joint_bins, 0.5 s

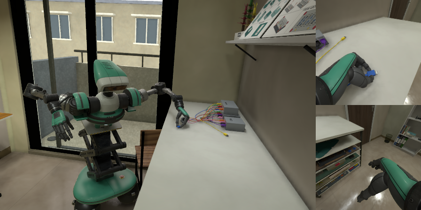R joints 85 131 -46 138 117 -48 44, 416 -337 64, 15 44 -88, 94 -34 -1, 96, tips 15 -12 123, 21 106 124, 4 106 125, -13 107 122, -28 104 102. L joints 63 106 -38 120 -78 39 -130, 544 346 16, 19 -54 -82, -95 -32 -1, 6, tips 16 -31 124, 16 -59 125, 7 -44 64, -10 -41 57, -22 -41 52. Torso joints 87. Base. Camera 1542 -588 568, -77 57 -29, 58 81 5

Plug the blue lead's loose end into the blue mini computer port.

128 128 128 128 128 128 128 255 128 128 128 128 128 128 128 128 128 128 128 128 128 128 128 118 155 178 161 81 172 244 0 128 133 130 127 123 130 127 128 131 128 127 129 128 128 129 128 128 128 128
